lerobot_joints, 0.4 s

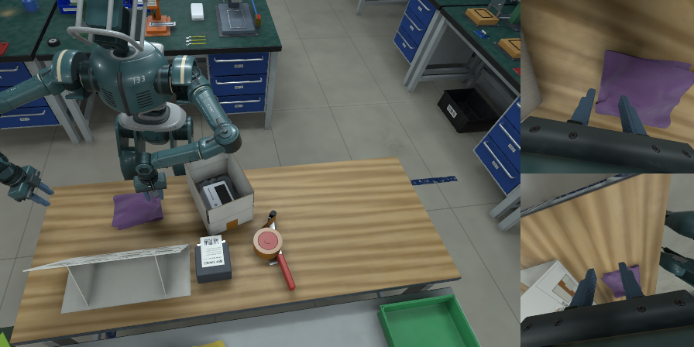R joints 75 58 -74 98 100 -85 -57, 461 -243 161, -5 33 -94, -99 -10 2, 37. L joints 84 35 -102 113 -102 76 95, 382 99 68, 0 -2 -100, 25 -97 2, 39. Torso joints 404. Base. Camera 1103 461 1167, -61 4 -79, -1 100 5
{"right_j1.pos": 75.0, "right_j2.pos": 58.1, "right_j3.pos": -74.1, "right_j4.pos": 98.0, "right_j5.pos": 99.5, "right_j6.pos": -84.5, "right_j7.pos": -57.4, "right_grip.pos": 34, "left_j1.pos": 83.5, "left_j2.pos": 34.6, "left_j3.pos": -102.4, "left_j4.pos": 113.3, "left_j5.pos": -101.6, "left_j6.pos": 76.1, "left_j7.pos": 94.9, "left_grip.pos": 36, "t1.pos": 404.1, "forward.pos": 0.0, "left.pos": 0.0, "turn_left.pos": 0.0}

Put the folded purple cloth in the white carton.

{"right_j1.pos": 75.0, "right_j2.pos": 58.1, "right_j3.pos": -74.1, "right_j4.pos": 98.0, "right_j5.pos": 99.5, "right_j6.pos": -84.5, "right_j7.pos": -57.4, "right_grip.pos": 34, "left_j1.pos": 79.9, "left_j2.pos": 34.8, "left_j3.pos": -103.8, "left_j4.pos": 111.1, "left_j5.pos": -105.6, "left_j6.pos": 72.7, "left_j7.pos": 96.3, "left_grip.pos": 36, "t1.pos": 404.2, "forward.pos": 0.0, "left.pos": 0.1, "turn_left.pos": 0.0}
